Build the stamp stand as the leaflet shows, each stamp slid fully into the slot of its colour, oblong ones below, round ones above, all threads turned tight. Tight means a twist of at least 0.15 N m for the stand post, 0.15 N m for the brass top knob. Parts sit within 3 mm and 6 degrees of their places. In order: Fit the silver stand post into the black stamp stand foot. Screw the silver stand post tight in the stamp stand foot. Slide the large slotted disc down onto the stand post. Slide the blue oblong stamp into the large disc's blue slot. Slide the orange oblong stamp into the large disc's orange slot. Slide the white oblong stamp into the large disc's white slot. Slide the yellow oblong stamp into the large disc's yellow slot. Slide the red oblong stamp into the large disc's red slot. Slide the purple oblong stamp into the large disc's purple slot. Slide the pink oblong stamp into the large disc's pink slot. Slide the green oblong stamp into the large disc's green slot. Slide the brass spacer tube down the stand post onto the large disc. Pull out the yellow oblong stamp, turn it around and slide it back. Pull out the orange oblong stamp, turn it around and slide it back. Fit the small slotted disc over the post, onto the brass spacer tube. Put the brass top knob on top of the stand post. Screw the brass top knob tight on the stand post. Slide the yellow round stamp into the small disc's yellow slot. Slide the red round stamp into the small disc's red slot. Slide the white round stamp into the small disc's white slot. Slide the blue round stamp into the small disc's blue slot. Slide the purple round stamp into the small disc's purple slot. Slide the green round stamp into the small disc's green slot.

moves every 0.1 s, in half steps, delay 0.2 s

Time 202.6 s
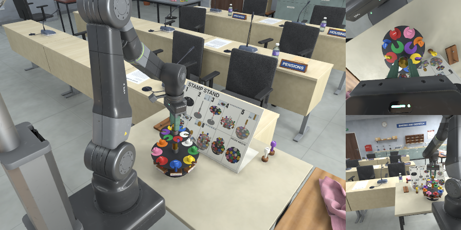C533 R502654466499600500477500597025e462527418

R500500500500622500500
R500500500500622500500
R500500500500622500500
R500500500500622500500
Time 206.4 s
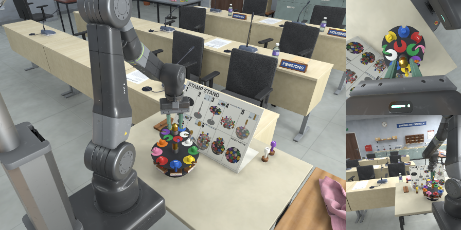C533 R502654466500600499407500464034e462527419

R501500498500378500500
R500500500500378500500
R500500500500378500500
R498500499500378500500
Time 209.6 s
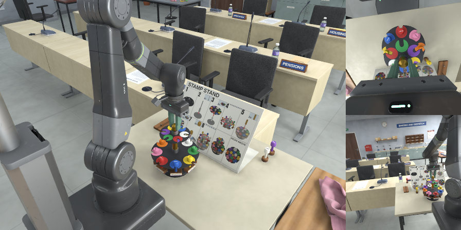C533 R502654466500600500439500579025e462527418

R498500499500622500500
R498500499500622500500
R498500499500622500500
R498500501502622501500
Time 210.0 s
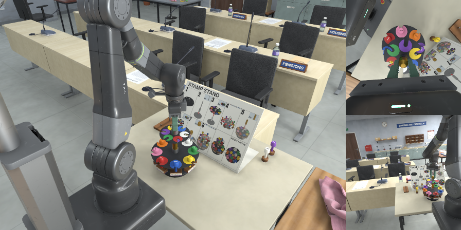C533 R502654466500600500519500598025e462527418

R498500501502622501500
R499500502500622500500
R499500502500622500500
R499500502500622500500
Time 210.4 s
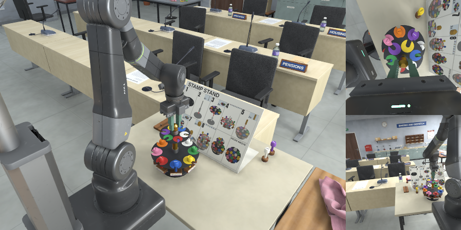C533 R502654466500600500588500547025e462527418

R499500502502622501500
R499500502502622501500
R499500502500622500500
R501500502500622500500
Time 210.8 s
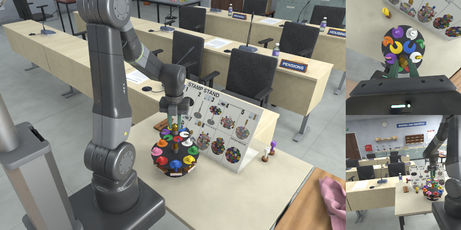C533 R502654466500600500592500462025e462527418

R501500502500622500500
R501500502501624498500
R502500501501622498500
R502500501500622500500
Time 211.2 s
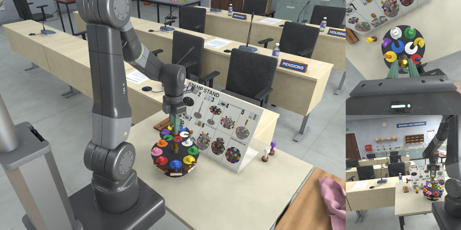C533 R502654466500600500528500404025e462527418

R502500501500622500500
R502500501500624500500
R500500500500624500500
R500500500500610500500
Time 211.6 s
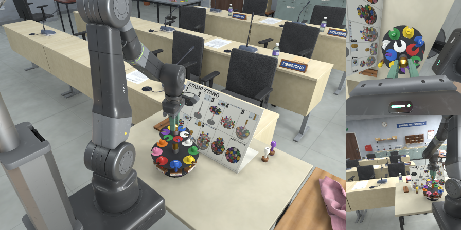C533 R502654466500600500444500417026e462527419

R500500500500586500500
R500500500500556500500
hold
R500500500500508500500
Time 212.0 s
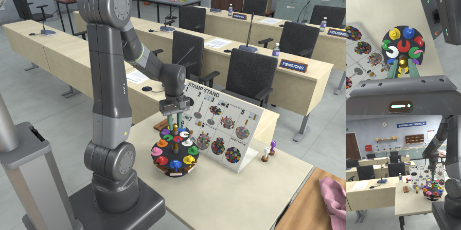C533 R502654466500600500406500466025e462527419

hold
hold
R500500500501526498500
R500500500500550500500
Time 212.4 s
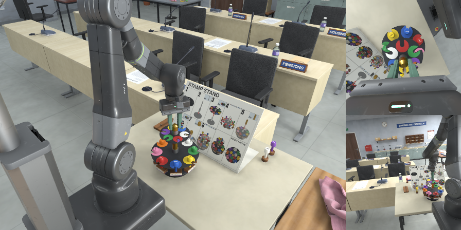C533 R502654466500600500405500469025e462527419

R501500498500560500500
R501500498500558500500
R501500498500538500500
R500500500
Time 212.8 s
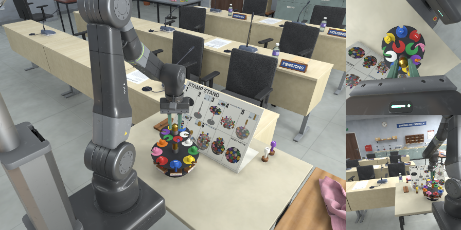C533 R502654466500600500400500506026e462527419

hold
hold
R500500500500500500517
hold
hold
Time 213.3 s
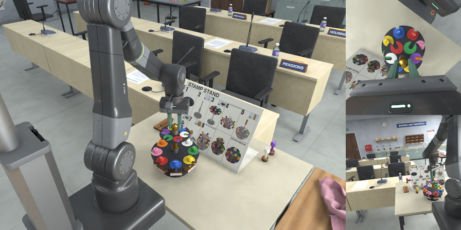C533 R502654466500600499401500512025e462527419

hold
hold
hold
R500490500
R499474502
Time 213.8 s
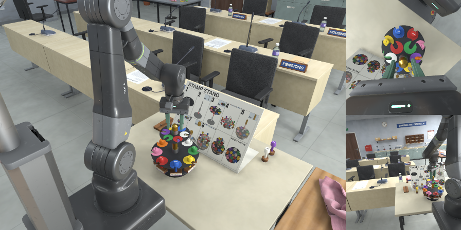C533 R502654466500600499401500512042e462527419

R497468512500500500506
R492478527500498500500
R489502553500492500500
R484528585500484500500
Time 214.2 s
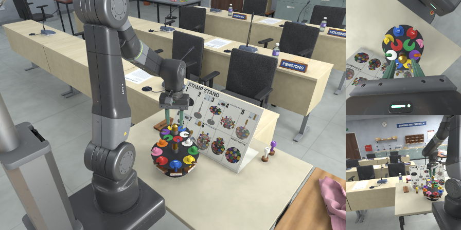C533 R501649469500600499401500512042e461526416

R478548606500476500500
R476560616500472500500
R477572612502470501500
R478586606502470501500
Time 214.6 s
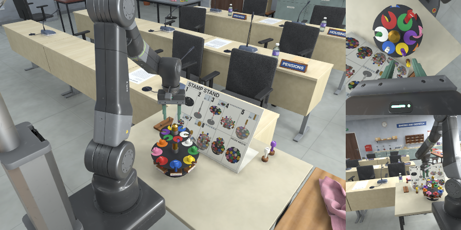C533 R497658490500600499400500496048e464532436

R482598586502472501500
R488606563502476501500
R494596538502482501500
R496570515
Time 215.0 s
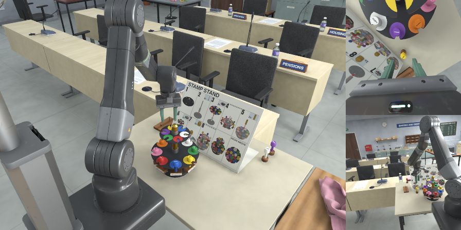C533 R493678509500600499403500476048e467545461

R497538503
R501514498
R501502496
hold
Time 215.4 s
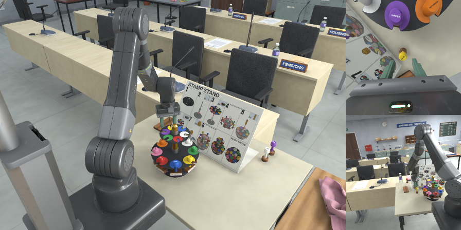C533 R493688511500600499404500473048e468551469

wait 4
R499498496
hold
hold
R501498498
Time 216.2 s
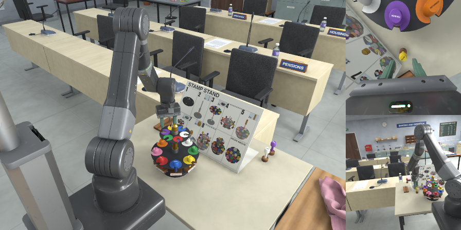C533 R493688511500600499404500473048e468551469

R501500498
R501512496
R502524494
R502530494500498500500
R501528496500498500460
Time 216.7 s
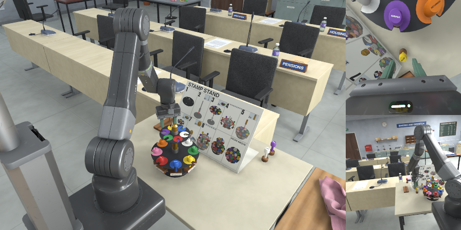C533 R493691510500600499404500473048e468553471

R501518496500500500460
R499506498500500500460
R499498498502500499464
hold
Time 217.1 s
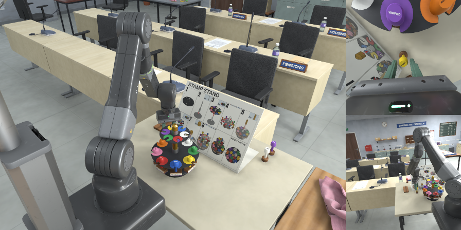C533 R493695510500600499404500472024e469555474

R501498498500500500500
R501496498
R501480496
R500458492
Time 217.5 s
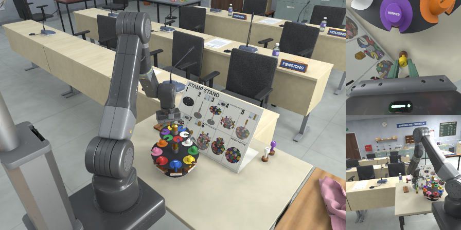C533 R493695510500600499404500472024e469555473

R501424475
R503398459500498500500
R505384439
R506384427500498500500
